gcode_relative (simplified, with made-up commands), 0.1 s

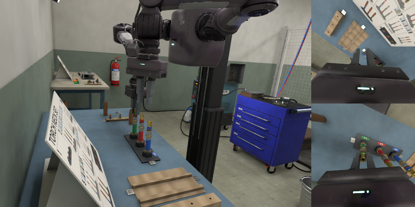R 362 68 143, -1 -1 -100, -42 91 0, 18. L 449 400 286, 0 0 -100, 63 -78 0, 20. Base. Camera 665 958 434, -40 -88 -25, -92 39 8

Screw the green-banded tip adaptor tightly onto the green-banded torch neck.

T1 G91 G1 X0.0 Y0.3 Z-0.1 A0.0 B0.0 C0.0 S33.5
